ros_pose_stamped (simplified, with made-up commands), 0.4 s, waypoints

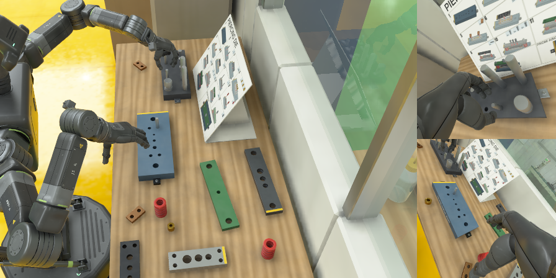R 369 -269 223, 0 1 -100, 91 42 0, 96, tips 15 -12 123, 21 106 124, 4 106 125, -13 107 122, -28 104 102. L 592 246 100, 0 -1 -100, -97 -26 0, 35, tips 15 -22 124, 24 -71 125, 6 -72 126, -10 -40 66, -21 -39 59. Base. Camera 384 -1108 1163, 19 65 -74, 97 -26 1
right_pose: {position: {x: 0.3690, y: -0.2690, z: 0.2230}, orientation: {x: -0.537, y: -0.844, z: -0.003, w: 0.001}}
right_gripper: {position: 0.0960}
right_thumb: {thumb_x: 0.0150, thumb_y: -0.0121, thumb_z: 0.1231}
right_index: {index_x: 0.0211, index_y: 0.1057, index_z: 0.1242}
right_middle: {middle_x: 0.0040, middle_y: 0.1063, middle_z: 0.1253}
right_ring: {ring_x: -0.0125, ring_y: 0.1067, ring_z: 0.1216}
right_little: {little_x: -0.0281, little_y: 0.1044, little_z: 0.1022}
left_pose: {position: {x: 0.5924, y: 0.2455, z: 0.1005}, orientation: {x: 0.793, y: -0.609, z: 0.002, w: 0.002}}
left_gripper: {position: 0.0346}
left_thumb: {thumb_x: 0.0151, thumb_y: -0.0218, thumb_z: 0.1244}
left_index: {index_x: 0.0238, index_y: -0.0714, index_z: 0.1255}
left_middle: {middle_x: 0.0064, middle_y: -0.0715, middle_z: 0.1255}
left_ring: {ring_x: -0.0100, ring_y: -0.0403, ring_z: 0.0661}
left_little: {little_x: -0.0215, little_y: -0.0388, little_z: 0.0591}
base: {forward: 0.0000, left: 0.0000, turn_left: 0.000}

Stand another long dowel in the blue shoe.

right_pose: {position: {x: 0.3689, y: -0.2691, z: 0.2230}, orientation: {x: -0.537, y: -0.844, z: -0.003, w: 0.001}}
right_thumb: {thumb_x: 0.0149, thumb_y: -0.0120, thumb_z: 0.1231}
left_pose: {position: {x: 0.5921, y: 0.2452, z: 0.0828}, orientation: {x: 0.793, y: -0.609, z: 0.000, w: 0.000}}
left_gripper: {position: 0.0253}
left_thumb: {thumb_x: 0.0151, thumb_y: -0.0268, thumb_z: 0.1244}
left_index: {index_x: 0.0238, index_y: -0.0664, index_z: 0.1255}
left_middle: {middle_x: 0.0064, middle_y: -0.0655, middle_z: 0.1255}
left_ring: {ring_x: -0.0101, ring_y: -0.0403, ring_z: 0.0655}
left_little: {little_x: -0.0212, little_y: -0.0387, little_z: 0.0591}
